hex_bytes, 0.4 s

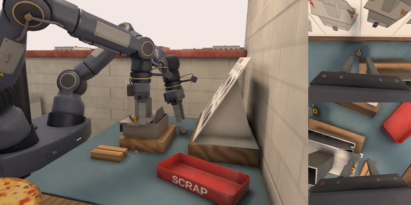R -41 197 719, 0 100 0, 11 0 -99, 45. L 109 242 895, 23 97 -9, -36 0 -93, 40. Camera 1154, 0 20 98, 100 -1 0

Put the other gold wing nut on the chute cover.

6968CD809800800801996801803800800800801A31
